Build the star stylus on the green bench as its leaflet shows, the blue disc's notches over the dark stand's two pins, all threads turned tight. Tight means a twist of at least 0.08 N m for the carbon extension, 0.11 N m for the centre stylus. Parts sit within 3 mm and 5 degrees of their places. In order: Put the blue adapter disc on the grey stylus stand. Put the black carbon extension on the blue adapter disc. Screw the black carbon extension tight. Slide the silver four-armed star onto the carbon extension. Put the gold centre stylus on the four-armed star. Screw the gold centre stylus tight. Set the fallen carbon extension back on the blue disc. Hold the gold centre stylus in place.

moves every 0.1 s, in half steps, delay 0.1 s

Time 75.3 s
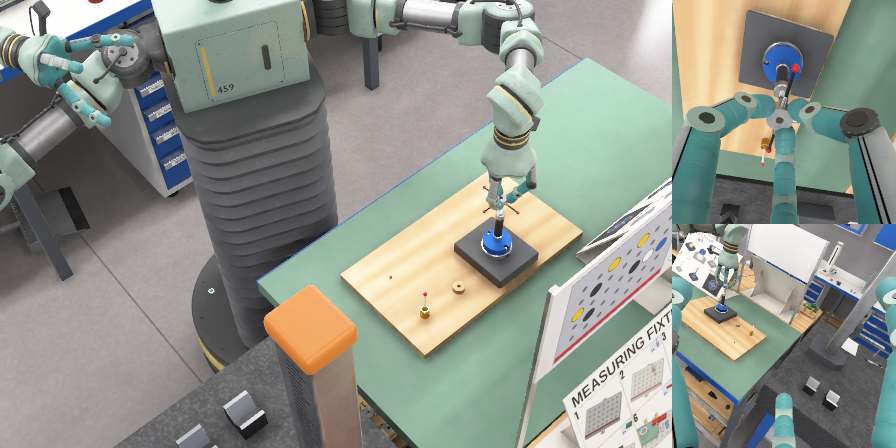C550 R386722523592507462461517409142t500418647i571541647m429541647e312779519 L557794509500600500600500490015t500512646i515492646m484492646e564749578

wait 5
L497496501
hold
hold
hold
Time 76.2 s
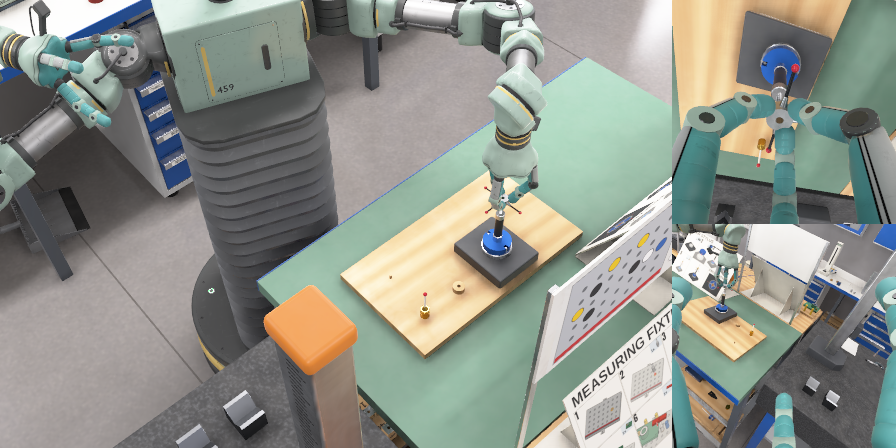C550 R386722523592507462461517409142t500418647i571541647m429541647e312779519 L558794509500600500600500492015t500512646i515492646m484492646e564749578

hold
L498498503
L498500503
L497502505500498500500t500493497m512503495
L500506504
L500510504
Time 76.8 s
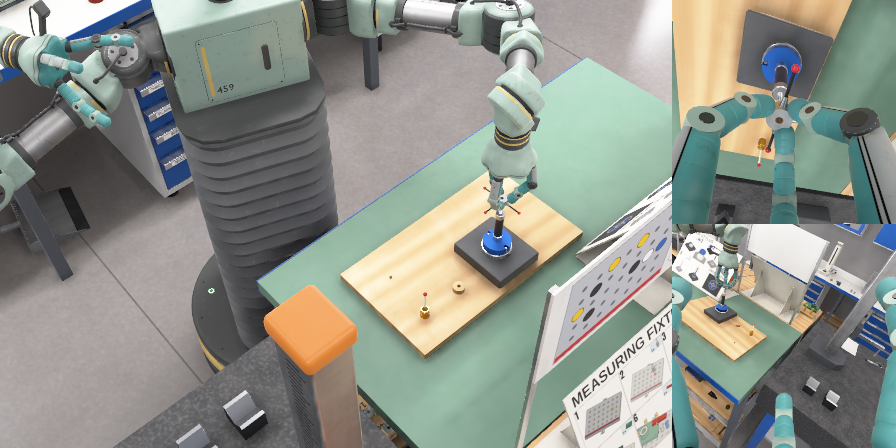C550 R386722523592507462461517409142t500418647i571541647m429541647e312779519 L557794509500600500600500492015t500512646i515492646m485491646e564749578

L501512503
L499512502
L499512502
L499512502
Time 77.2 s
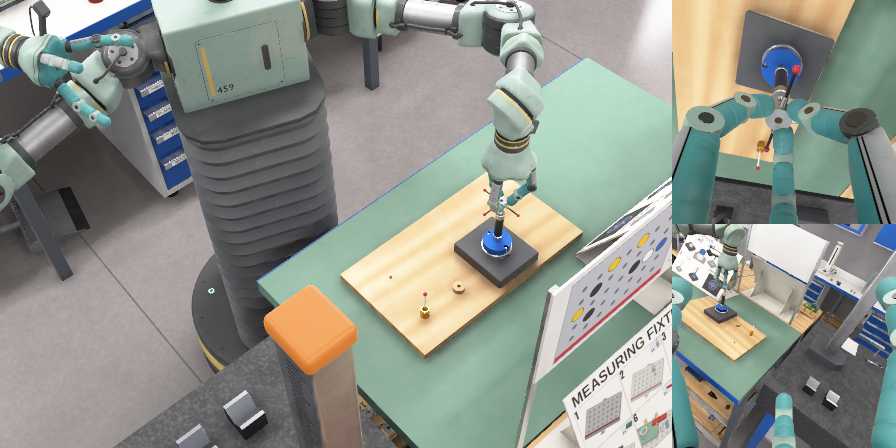C550 R386722523592507462461517409142t500418647i571541647m429541647e312779519 L558796509500600500600500493015t500512646i516492646m485491646e564751578

L500514504
L500514504
L500514504
L499512502
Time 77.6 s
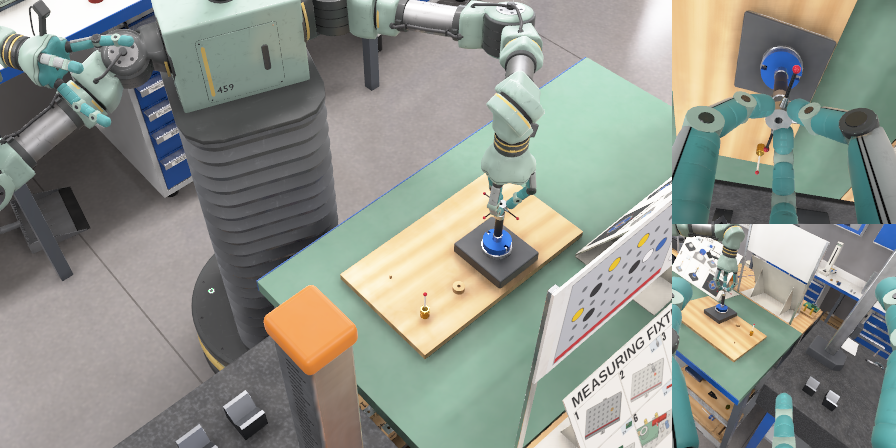C550 R386722523592507462461517409142t500418647i571541647m429541647e312779519 L558799509500600500600500493015t500512646i516492646m485491646e564752578

L499512502t500495497i487503495m511506495
L499512502
L499514502
hold
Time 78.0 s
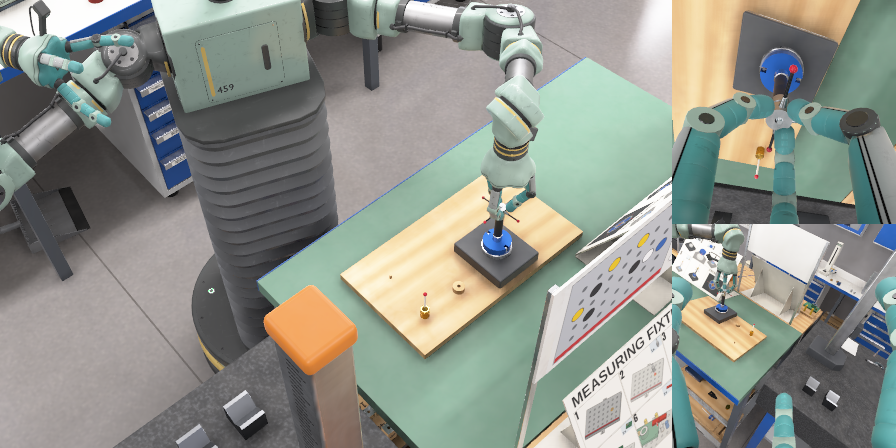C550 R386722523592507462461517409142t500418647i571541647m429541647e312779519 L558801509500600500600500493015t500512645i515491647m484492646e565753578

L499506502i488505494m513504494
hold
hold
hold
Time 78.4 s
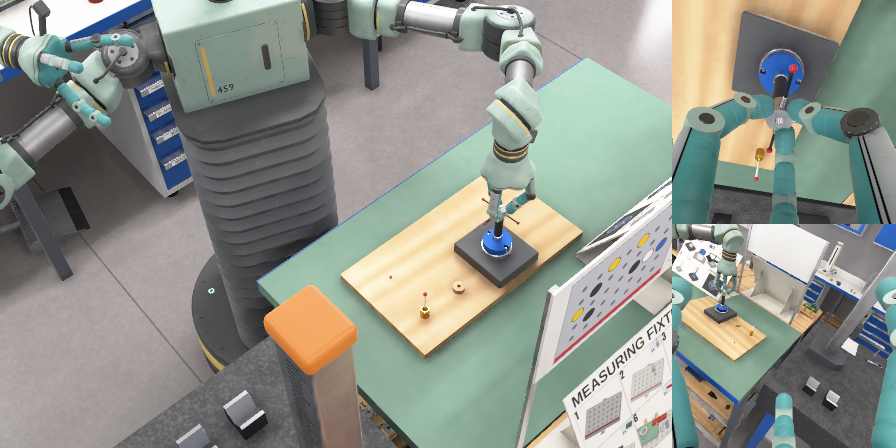C550 R386722524592507462461517409142t500418647i571541647m429541647e312779519 L558802509500600500600500493015t500512645i515491646m484492646e565754578

L501500503t500497499i494502498m506502498
Lt500499500i499500500m500500501
Lt500501500i501499500m499499500
Lt500503500i502498500m498498500
L501498503t500504499i503498499m497498499
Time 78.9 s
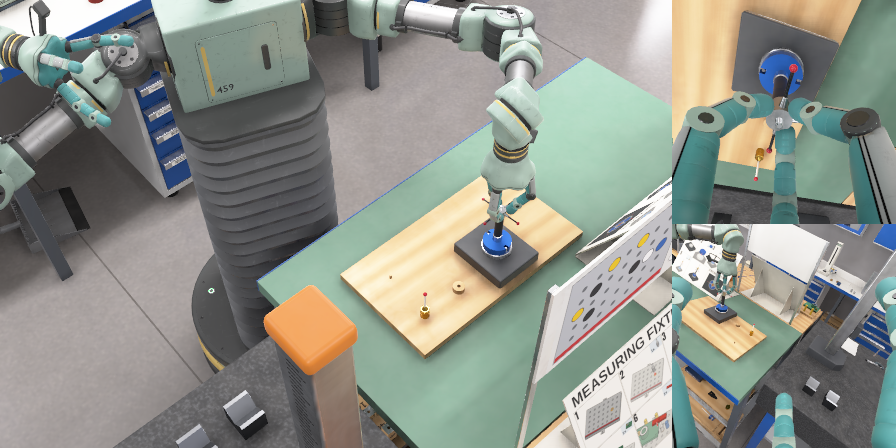C550 R386722523592507462461517409142t500418647i571541647m429541647e313779519 L558802509500600500600500493018t500513646i516491647m483491647e565754578

L501498503t500510500i507496500m493495500
Lt500510501i507495500
Li504497500m497497500
L499494502t500502501i499500500m502500500
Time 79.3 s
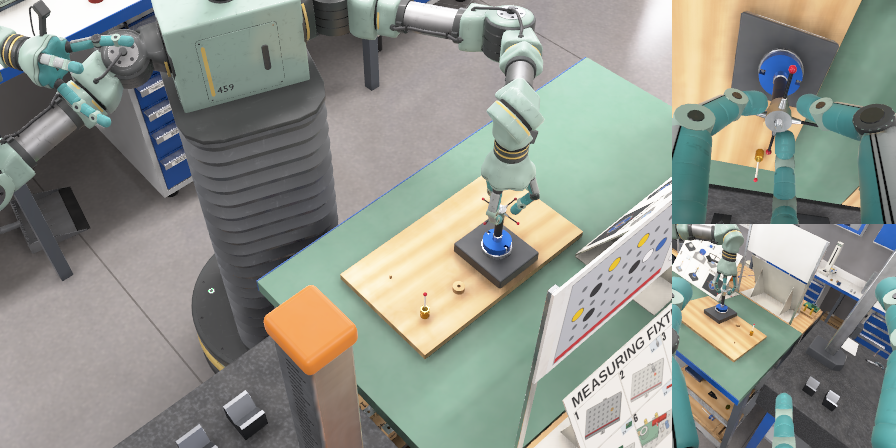C550 R386722523592507462461517409142t500418647i571541647m429541647e313779519 L558802509500600500600500493033t500522646i522488646m477488647e565754579

L497478501500498500500
L492460498500494500500m502501500
L476454486495482497500
L458460472490470494500
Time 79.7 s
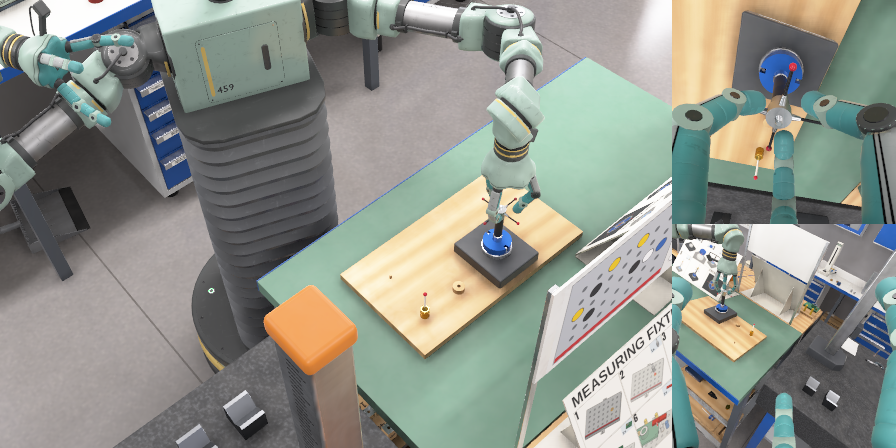C550 R386722523592507462461517409142t500418647i571541647m429541647e312779519 L557799509500600500600500494033t500524647i521488646m479487647e564752578

L443474463483462493500
L437486458477458492500
L434494458473458492500
L436500459468458491500
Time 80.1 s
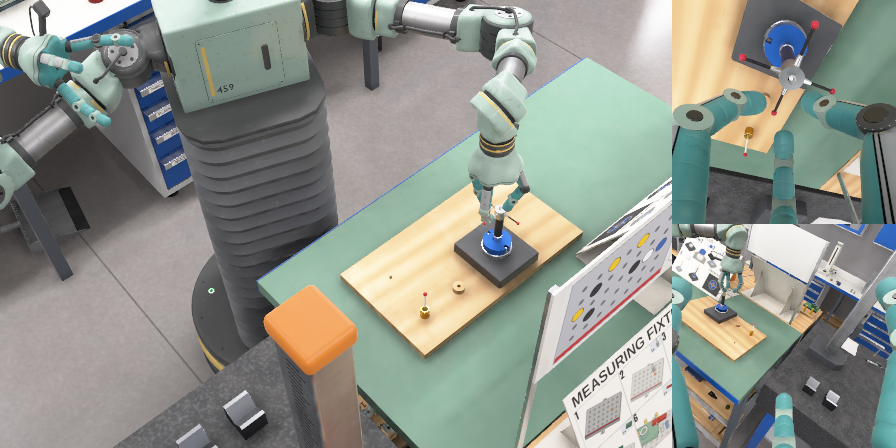C550 R386722523592507462461517409142t500418647i571541647m429541647e312779519 L551795504504600494599497510033t500524647i521488646m479488647e563752575

L436504459466460495500
L436506459464460498500
L435510457467460502500
L431514455469458506500
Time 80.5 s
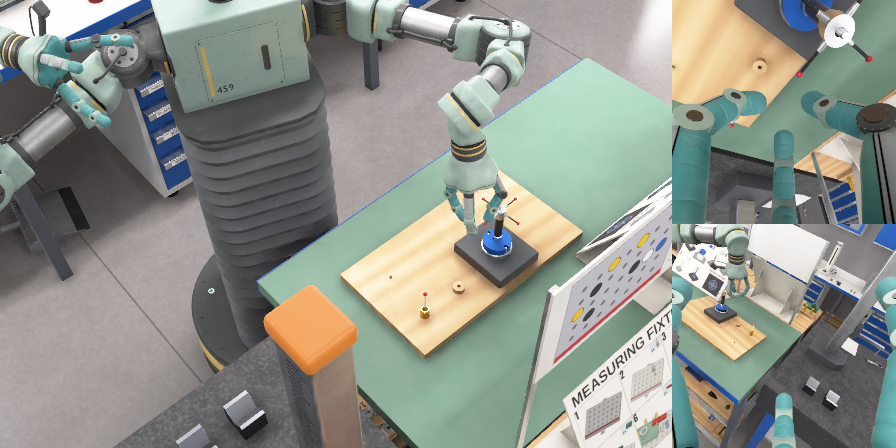C550 R386722523592507462461517409142t500418647i571541647m429541647e312779519 L542796497511597479595496531033t500524647i521488646m479488647e562757572

L431518452475456511500e473528455
L429522451481454517500e468520450
L430526449487452520500e465518448
L429532451488452521500e461522446
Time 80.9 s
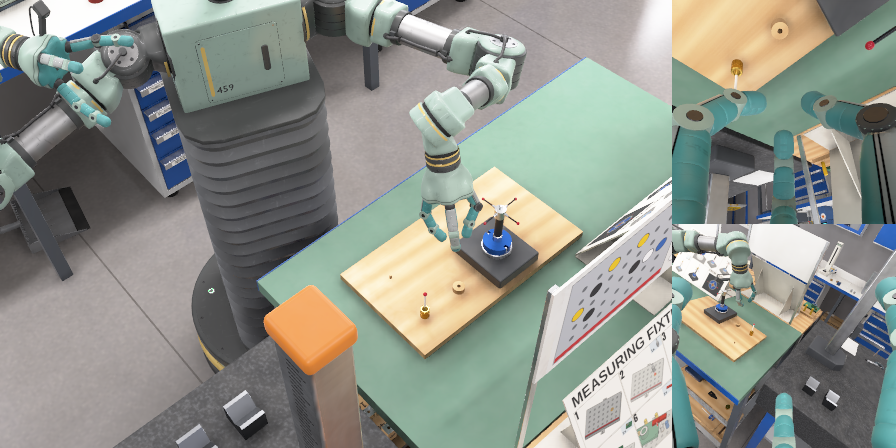C550 R386722523592507462461517409142t500418647i571541647m429541647e312779520 L532799489513594469586506551033t500524647i521488646m479488647e558762566

L434542454490454522500e459540450
L442550461491456520500
L458550472492462518500
L473544483495468513500
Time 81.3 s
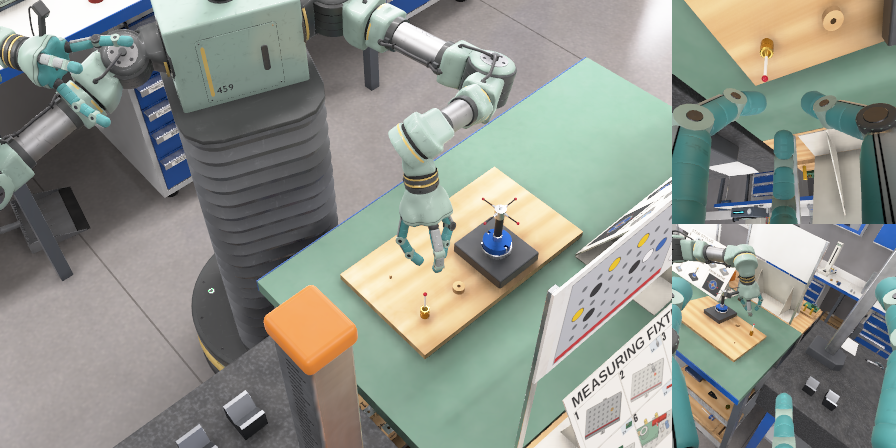C550 R386722523592507462461517409142t500418647i571541647m429541647e312779519 L520805481510594466568518571033t500524647i521488646m479488647e551769558

L486530492
hold
L499506502499496502500
hold
